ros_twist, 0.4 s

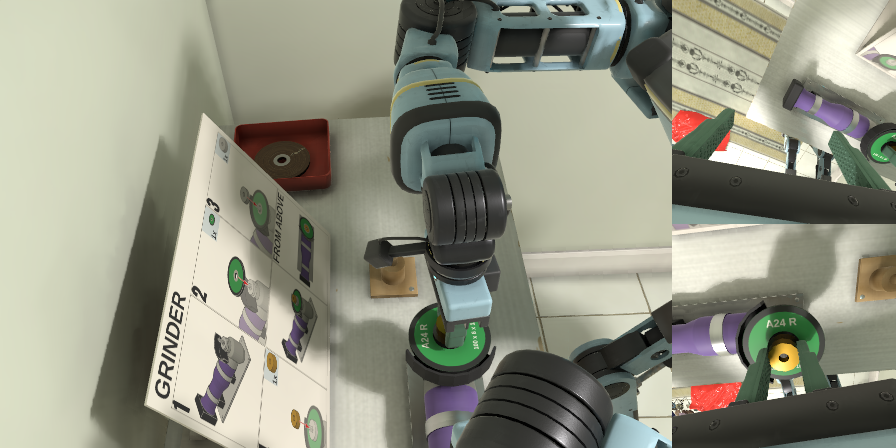R 476 -5 133, 0 -1 -100, -10 -99 1, 31. L 545 273 255, 0 0 -100, 0 -100 0, 110. Base. Camera 668 417 840, -10 -66 -75, -97 23 -7

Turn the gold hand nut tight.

right_twist: {linear: {x: -0.001, y: 0.001, z: -0.001}, angular: {x: 0.01, y: 0.00, z: -1.97}}
right_gripper: {position: 0.000}
left_twist: {linear: {x: 0.000, y: 0.000, z: 0.000}, angular: {x: 0.00, y: 0.00, z: 0.00}}
left_gripper: {position: 0.110}
cmd_vel: {linear: {x: 0.000, y: 0.000}, angular: {z: 0.000}}
